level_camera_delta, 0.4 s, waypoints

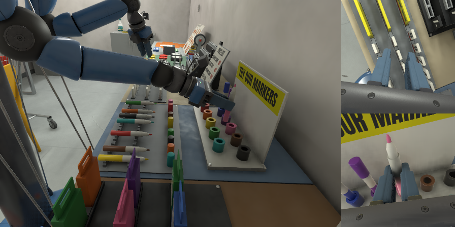R 188 235 525, 93 35 -8, -9 -1 -100, 15. L -104 173 923, 22 90 38, 86 0 -50, 27. Base. Camera 346, 2 47 88, 100 -5 0

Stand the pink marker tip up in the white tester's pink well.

R513502499500500494485 L500500500 B500500500
